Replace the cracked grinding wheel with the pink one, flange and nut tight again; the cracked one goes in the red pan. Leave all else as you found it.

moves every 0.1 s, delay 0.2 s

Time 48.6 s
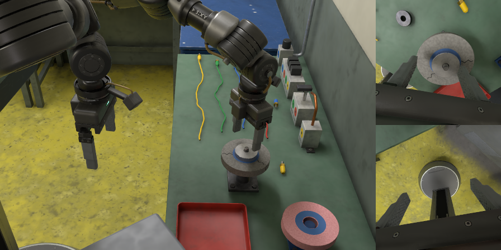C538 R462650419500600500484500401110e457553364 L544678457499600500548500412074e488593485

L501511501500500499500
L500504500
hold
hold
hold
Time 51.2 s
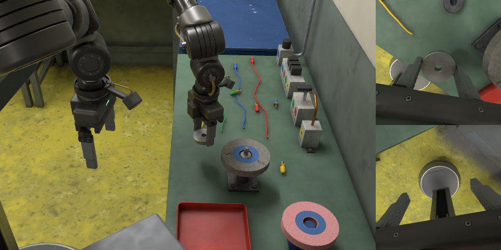C538 R462650419500600500484500401110e457553364 L518693476500600500547500412057e492594523

L499522500e501516494
L499515500e500512497
L500507500e501505497
hold
L500500500
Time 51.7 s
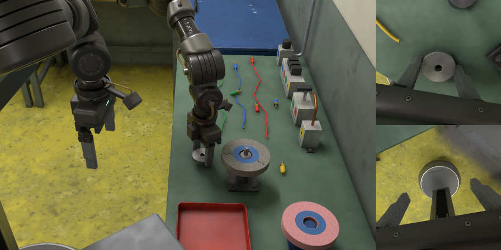C538 R461650419500600500484500401110e458553364 L518709476500600500547500412057e493605520

hold
L500501500500500500514
hold
hold
hold
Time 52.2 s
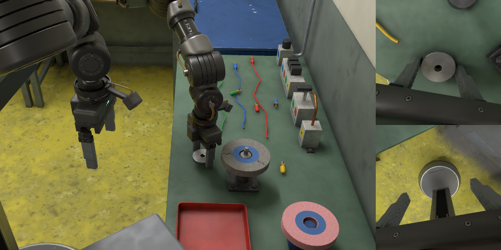C538 R461650419500600500484500401110e458553364 L518710476500600500547500412070e493605520

L500497500
L500487501499500500500
L501477502498500499500
L502479502492500496500
L503487501487500493500
L504492503483500491500
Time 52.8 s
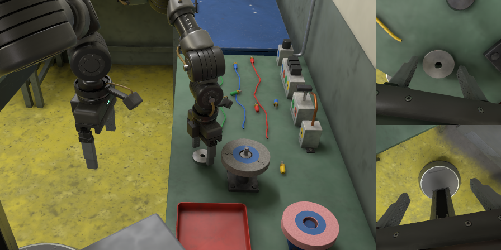C538 R462650419500600500484500401110e458553364 L518705476500600499547499412071e493602522

L504492502482500491500
L504493502481500491500
L504493501481500491474
L506492501481500491500
L507492500482500491500
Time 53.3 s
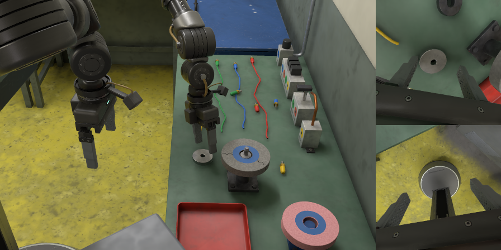C538 R462650419500600500484500401110e458553364 L520700477515595472544468416071e487603545

L507493500482500490500
L507493499481500490500e480518530
L507493498481500491500
L508493496482500491500
L508493496482500491500
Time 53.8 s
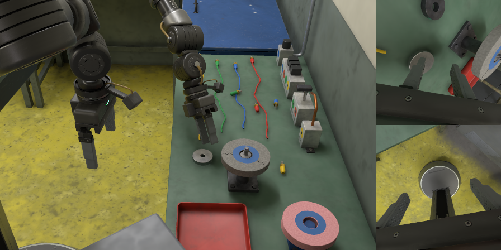C538 R462650419500600500484500401110e458553364 L523696477530577444536436432045e477611565

L509493495481500490500
L509494496481500490500
L509493495482500491500
L509493495482500491500
L509493494481500490500
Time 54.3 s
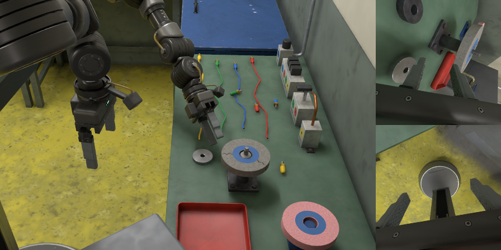C538 R461650419500600500484500401110e458553364 L528692475540550423523413456045e469623572

L509493494481500490500
L509493494482499491500
L508494495483499492500
L507495493485500492500
L509496486490500495500
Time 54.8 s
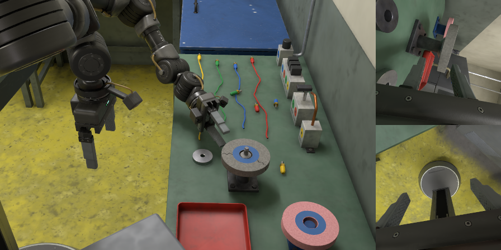C538 R462650419500600500484500401110e458553364 L533689473546516413507401486045e465638568

L513498478
L514498475e513504477
L513499477
L508500486
hold
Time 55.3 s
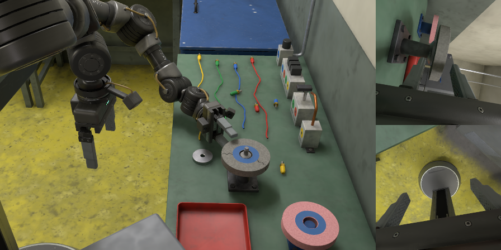C538 R462650419500600500484500401110e458553364 L538687465546500411500400501045e467647558

hold
hold
hold
L500500499500500500460
L500500500500500500460
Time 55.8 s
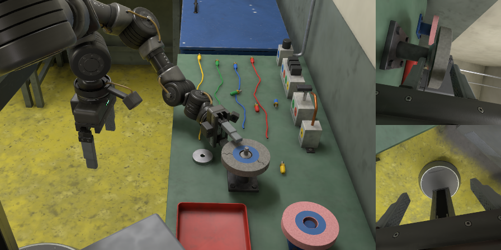C538 R461650419500600500484500401110e458553364 L540687462547500412500400500045e469648555

L499499500500500500460
L499499500500500500469
hold
L500499500
L500495500
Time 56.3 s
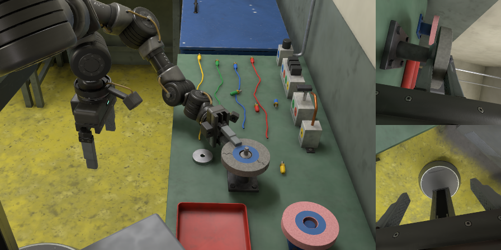C538 R462650419500600500484500401110e458553364 L540687462547500412500400500020e468647555

L500487500
L500477500
L499471500
L497470493500499500500
L492472480502499501500
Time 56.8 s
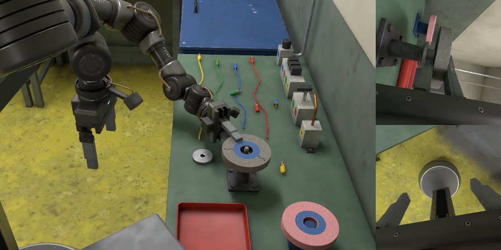C538 R462650419500600500484500401110e458553364 L540682462546501411501400499020e469644557

L486480466505499502500
L481491455507498504500e515488485
L479501450509497505500
L479506449509497505500
L479511451509498505500
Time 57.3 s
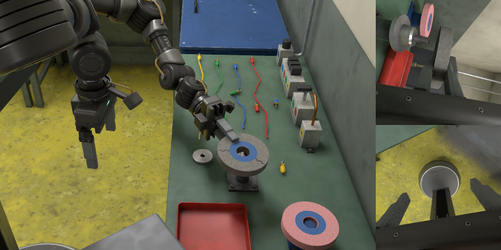C538 R462650419500600500484500401110e458553364 L535673447550512414507401490020e474636557

L479514452509498506500
L479518453509497506500e513504457
L480520454509497505500
L482520460508498504500
L486515469506498504500
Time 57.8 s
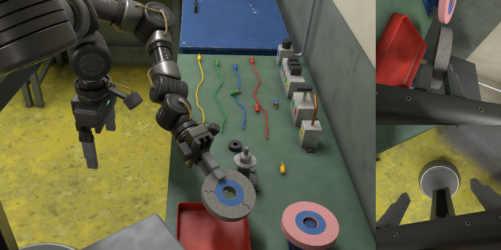C538 R462650419500600500484500401110e458553364 L525681422552533421519406473020e481637539

L490509481
L495502492
L498500499500500500500
hold
L500498500499500499500
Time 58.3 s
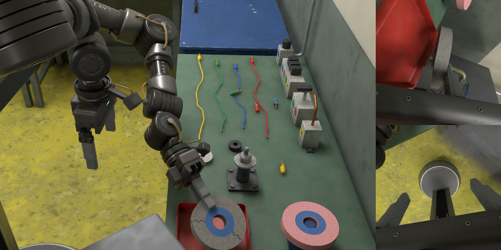C538 R462650419500600500484500401110e457553364 L520688410552542425524409466020e483640524

hold
hold
L500507501
L500516501
L499519500
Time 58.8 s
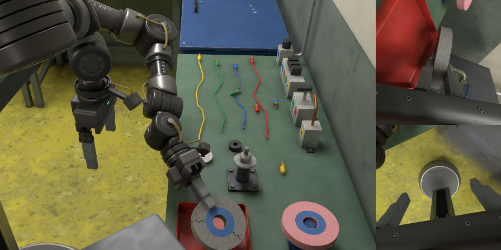C538 R462650419500600500484500401110e457553364 L520688410552542425524409465020e483639524

L499512500
L498509500
L499507500501500501510e501499495
L500504499504500503507
L501501499508500505527
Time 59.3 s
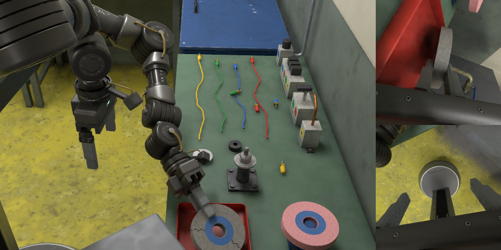C538 R462650419500600500484500401110e457553364 L520696410552542426524409465020e481644523

L500504499512500508500
L500504499515500510527
L499506501516500511500
L498506503516500511500
L497506505515500510500
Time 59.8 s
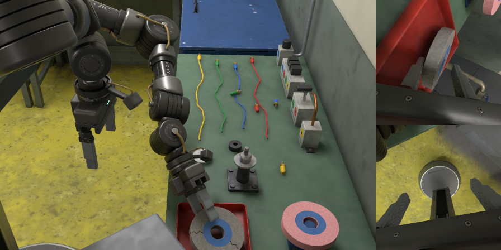C538 R462650419500600500484500401110e458553364 L520698410545561435535421450054e485637518

L496506507513500508500
L495505508508500505500
L494503508
L496501506
L498500503
